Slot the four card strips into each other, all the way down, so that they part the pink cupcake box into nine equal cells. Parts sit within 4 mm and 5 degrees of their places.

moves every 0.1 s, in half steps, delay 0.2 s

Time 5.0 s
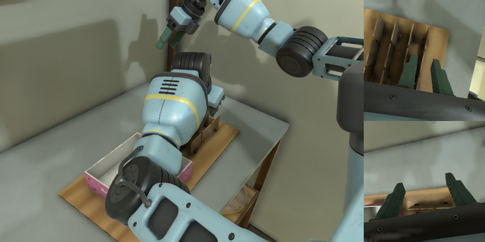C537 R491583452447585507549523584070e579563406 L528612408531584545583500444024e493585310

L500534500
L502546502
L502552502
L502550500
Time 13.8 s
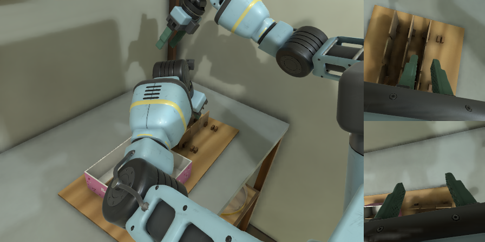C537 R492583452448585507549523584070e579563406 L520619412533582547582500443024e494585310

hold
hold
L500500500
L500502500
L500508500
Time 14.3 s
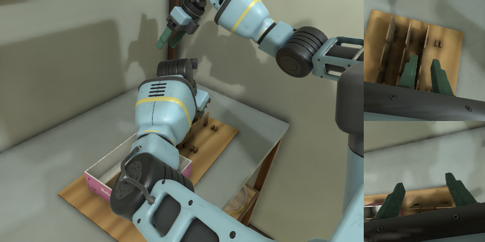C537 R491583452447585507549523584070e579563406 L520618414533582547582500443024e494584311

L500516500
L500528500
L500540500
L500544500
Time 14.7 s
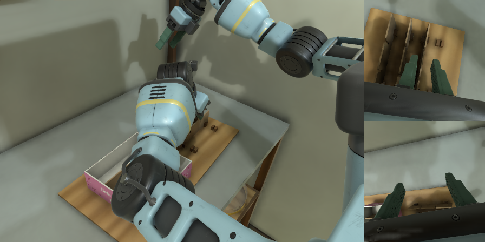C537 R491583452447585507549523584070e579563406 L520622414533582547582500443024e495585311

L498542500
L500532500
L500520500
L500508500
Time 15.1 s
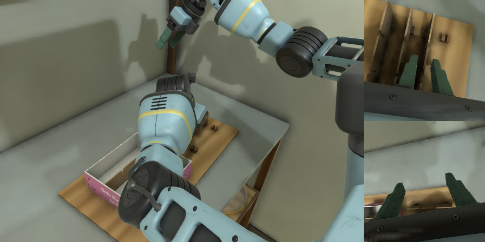C537 R491583452447585507549523584070e579563406 L520631414533582547582500443024e498588310

hold
L500500500
L500500500500500500476
hold
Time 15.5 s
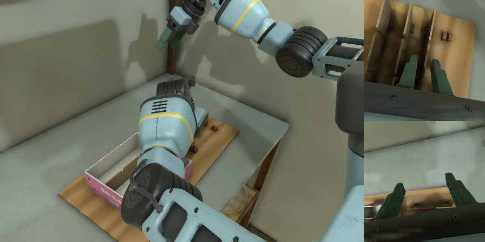C537 R491583452447585507549523584070e579563406 L520632414533582547582500443024e498588310

hold
hold
hold
hold
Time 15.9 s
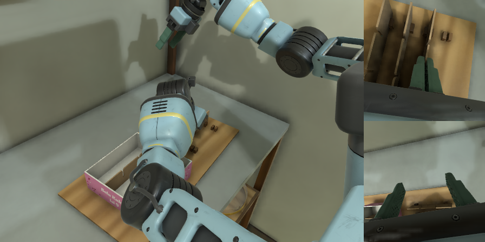C537 R491583452447585507549523584070e579563406 L520632414533582547582500443002e498588310

L500488500
L500474500
L498450500
L498434498e480476503
L497428492e474476500
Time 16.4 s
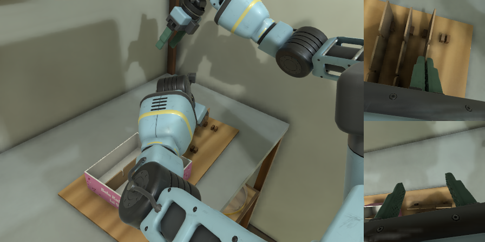C537 R491583452447585507549523584070e579563406 L520626414533582548582500443002e497587311

L491434483e470484493
L478452465e463500474
L467468447e456512456
L460488428500500498500e451524437
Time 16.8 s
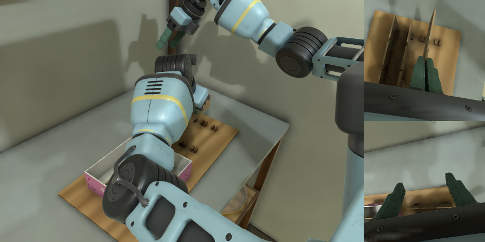C537 R492583452447585507549523584070e579563406 L518612410532582548582501443002e490584308

L454500416e449530425
L449506411e450528419
L449506409e454524416
L449504411e460518413
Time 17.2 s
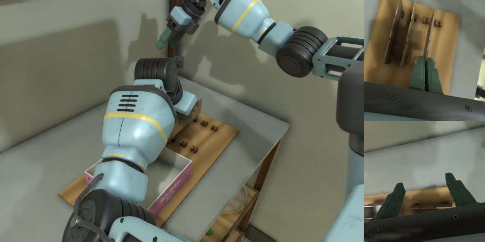C537 R491583452447585507549523584070e579563406 L508611392533581548582500443002e479590293

L451506411e463514413
L451506413e468508414
L454508418
L460504431
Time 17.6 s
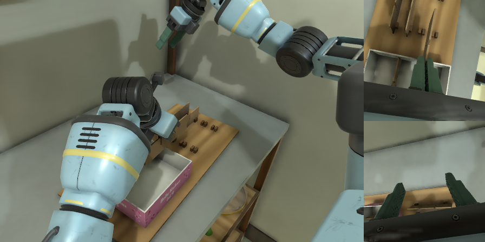C537 R491583452447585507549523584070e579563406 L497612373533581548582500443002e471593274

L469504446
L480502465
L489502480
L494502491
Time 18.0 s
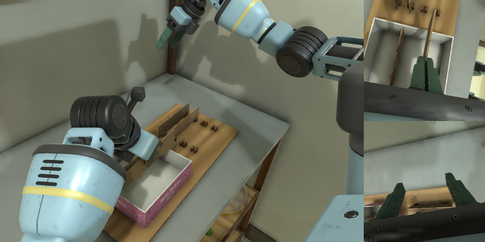C537 R491583452447585507549523584070e579563406 L490613360533581548582500443002e468593261

hold
L500500500
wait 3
L500504500
L502508500
L502512500
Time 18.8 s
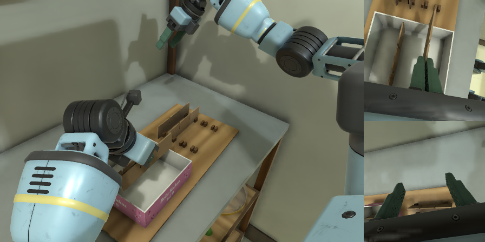C537 R491583452447585507549523584070e579563406 L489613359533582547582500443002e467593260

L500516500500500502500
L500522500
L500532500
L500540500
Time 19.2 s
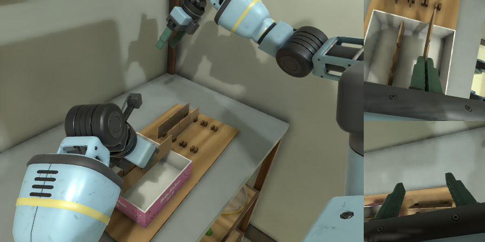C537 R491583452447585507549523584070e579563406 L489616359533582547582500443002e468594259

L500546500
L500548500
L500540500
L500530500
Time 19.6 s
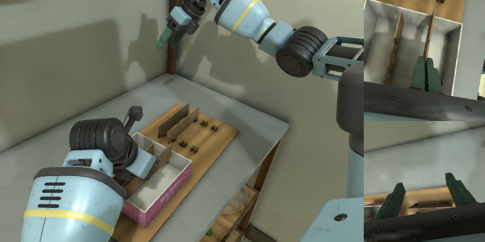C537 R491583452447585507549523584070e579563406 L489625359533582547582500443002e471598257

L500518500
L500510500500500500510
L500504500500500500505
hold
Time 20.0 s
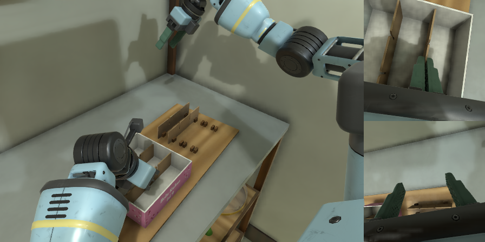C537 R491583452447585507549523584070e579563406 L489631359533582548582500443002e472599257

hold
hold
hold
hold
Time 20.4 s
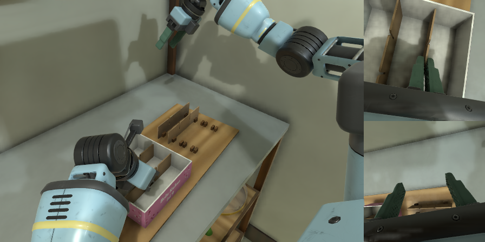C537 R491583452447585507549523584070e579563406 L489631359533582548582500443004e472599257

hold
L500492500
L500482500e490490502
L500466500
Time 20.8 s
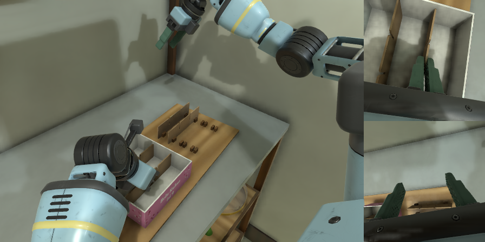C537 R491583452447585507549523584070e579563406 L489631359533582548582500443004e472599257

L500454500
L500446502
L501448508500500500520
L509460531
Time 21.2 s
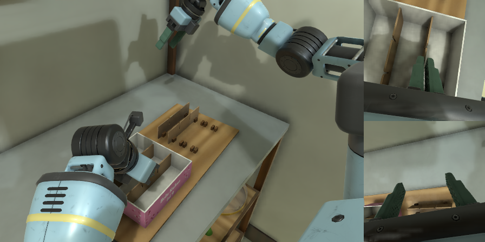C537 R491583452447585507549523584070e579563406 L489623359533582548582500443004e469596258

L517476556500500498500
L525492579
L528502597502500500500
L531508602
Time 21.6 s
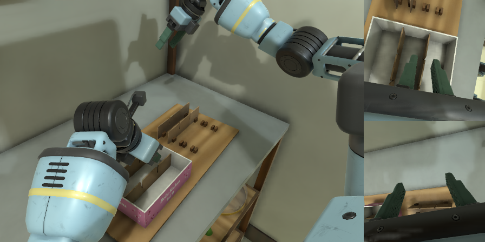C537 R491583452447585507549523584070e579563406 L492615368533581548582500443024e471594271

L531506602e533480592
L530506598e535474588
L528506595502498500500
L523508579
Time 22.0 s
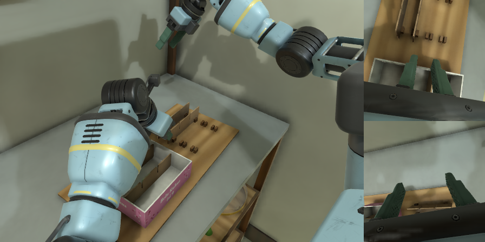C537 R491583452447585507549523584070e579563406 L499616390533581548582500443024e478590291

L519506564502500500500
L511502543
L506500525
L502500512
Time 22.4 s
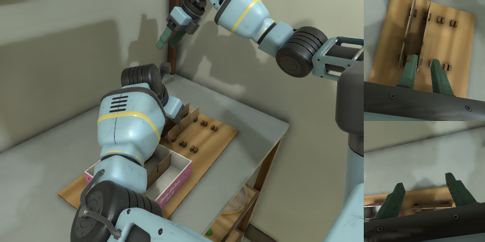C537 R491583452447585507549523584070e579563406 L504618406534581548582500443024e486586304

hold
hold
hold
L500508500
L500518500
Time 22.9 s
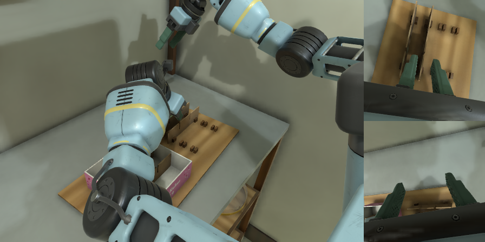C537 R491583452447585507549523584070e579563406 L504618408534580549582500443024e487585305

L500532498
L500542498
L500546500
L502544500
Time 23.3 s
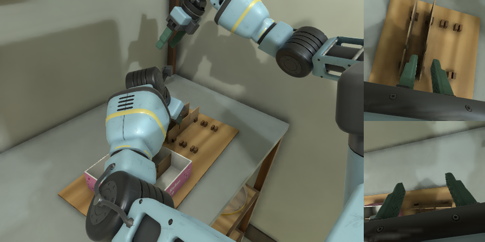C537 R491583452447585507549523584070e579563406 L504624408534580549582500443024e488587304

L502534498
L500522498
hold
hold
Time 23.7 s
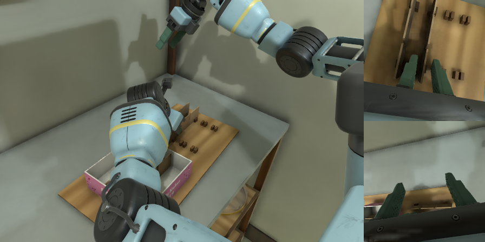C537 R491583452447585507549523584070e579563406 L504631408534580549582500443024e490590304

L500500500500500500476
hold
hold
hold
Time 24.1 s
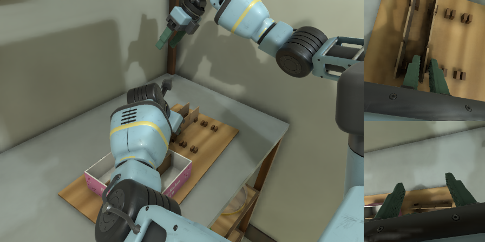C537 R491583452447585507549523584070e579563406 L504632408534580549582500443003e490590304

hold
hold
L500488500
L498472500
L498448500e482480501
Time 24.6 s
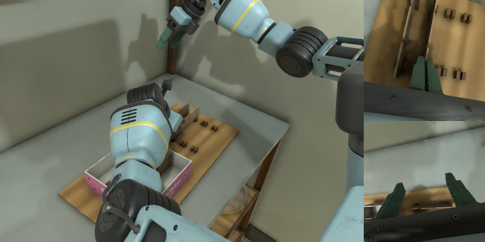C537 R491583452447585507549523584070e579563406 L504631408534580549582500443002e490590304

L500430498502502500500e476476500
L495426497507504503500
L490434491513506506500
L488444488522510509500
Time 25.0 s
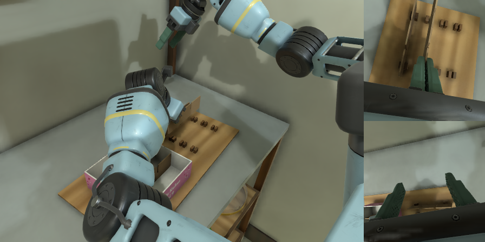C537 R491583452447585507549523584070e579563406 L504618407533580550581502442002e485586303

L485456482526514512500
L483462481529516514500
L481462481531516513500
R501496492496498501500 L482464479530516511500
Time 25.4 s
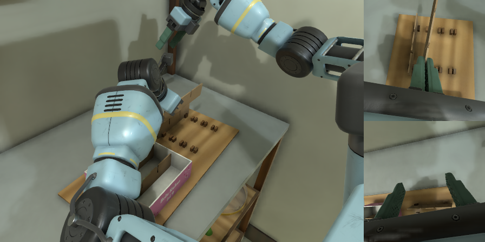C537 R491583452447585507549523584070e579563406 L500607404532572561575521437002e480588296

R501492480490496502500 L482462479531516513500
R500488464480494503500 L482462479531516513500
R500482449473490506500 L482462479531516513500e479506457
R503478441467488507500 L482462479531516513500
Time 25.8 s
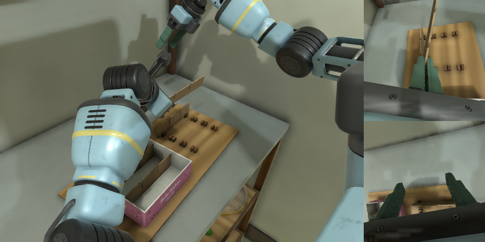C537 R492581448446584499547531583070e579563406 L496598399534560573564543436002e475591286

R502478439464488506500 L482462479531516513500
R502478437464488506500 L484464478530516511500
R502476437465488508500 L484462478533516513500
R504476439465488508500 L484460476533516513500
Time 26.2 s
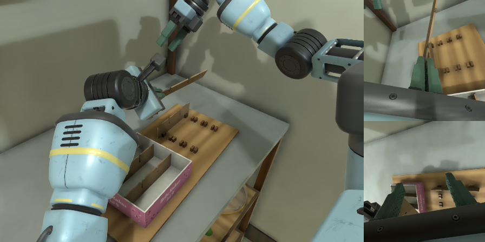C537 R492576435443578473537553576070e578564405 L493590394538545581551563441002e472592277

R504474439465488508500e488514486 L484462476531518513500
R502474439464488506500e485516482 L484462476531516513500
R502474439466488505500e494516489 L484462476531516513500
R504474441466488505500e506518497 L484462474531516513500
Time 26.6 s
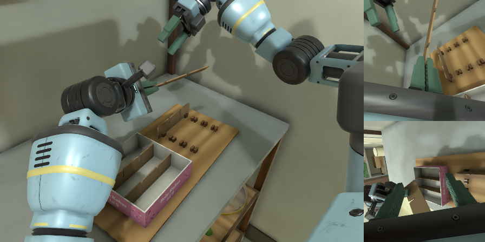C537 R493570421443564449528574562070e576568402 L489581389544530585537580453002e471594271

R504470441465488508500e510516500 L486458476531516513500
R505474442465488508500e510518498 L488464476531516513500
R503474447467488507500e505520495 L486464476531516513500
R505478455472490505500e500520490 L489470480524514510500
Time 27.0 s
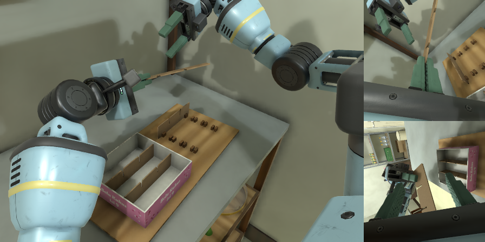C537 R494565408445546430519588543070e578572402 L486573383552515584524592469002e471596268

R504482463478492504500 L491476483520510509500
R502484475485496505500 L494482489513506506500
R502494486490498502500 L497492494507504503500
R501498494496498501500 L498496498504502501500
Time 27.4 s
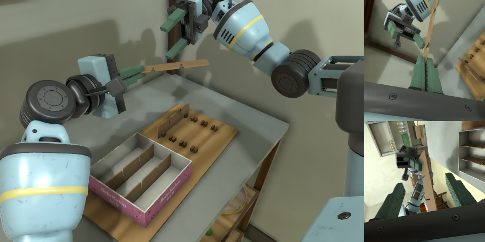C537 R494561400448531420514595528070e578576399 L484568379558506581515597482002e472597268

R500500498
hold
hold
R500502498496500501460
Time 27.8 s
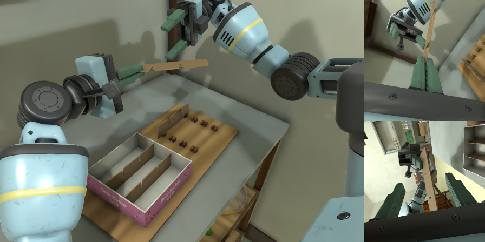C537 R495560399449529419513596527070e577576399 L483567379559505581515598484002e472597268

R499506494490502500460
R500512490482504499460 L500500500
R502514486476504500500
R501518482469504499500
R501518480467504499500
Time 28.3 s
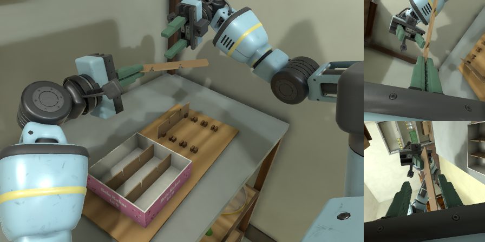C537 R495562397447522418514598517032e579582396 L483567379559505581515598483002e472597268

R499518482469504499500
R499516480471504499500
R500510474478504500500
R501506469486502500500
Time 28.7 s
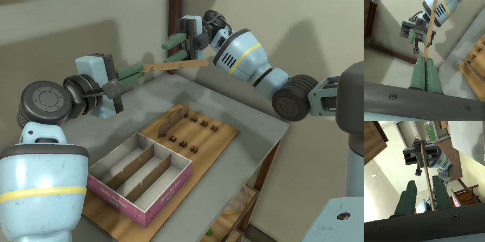C537 R495566393445503417515599493028e580591390 L483567379559505581515598483002e472597268

R500498465492500499500
R498496466
R499496472500500500500
R499498482
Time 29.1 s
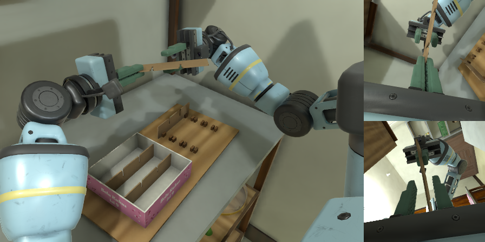C537 R495566386444495417515597483028e581598385 L483567379559505581515598483002e472597268

R501500492
hold
hold
R500500500500500500472
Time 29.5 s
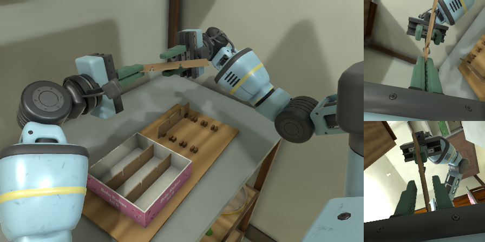C537 R495566383444495418515597483028e582599384 L483567379559505581515598483002e472597268

hold
hold
hold
hold
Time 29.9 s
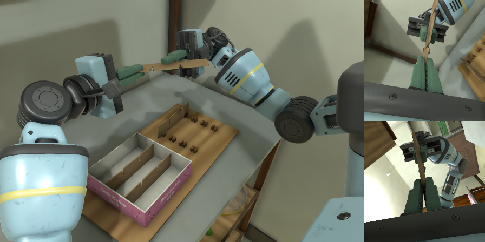C537 R495566383444495418515597483002e582599384 L483567379559505581514598483002e472597268

hold
L500498500500500500526
hold
hold
hold
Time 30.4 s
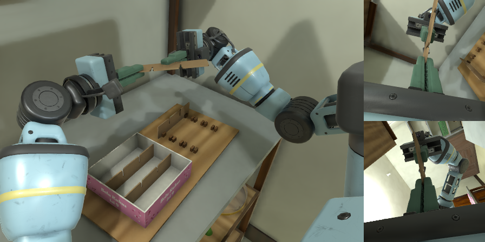C537 R495566383444495418515597483002e582599384 L483567379559505581514598483016e472597268

R500500502 L497500494
R501500504 L494500487
R499500508 L485498472
R500502510502500500500 L477496457
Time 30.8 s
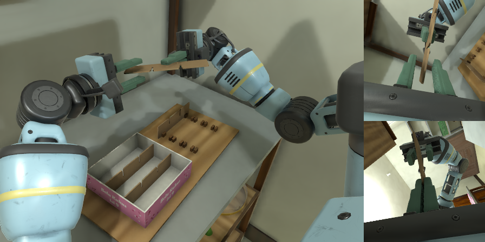C537 R495566383444495418515597483002e582599384 L483567378559505581514598483028e472597267

R497508507508502499500 L471500448495500497500
R494514499514504498500 L474506450490498491500
R490518489521504494500e500498502 L476512455483494484500
R489524482529504491500e500498502 L479520461478494479500
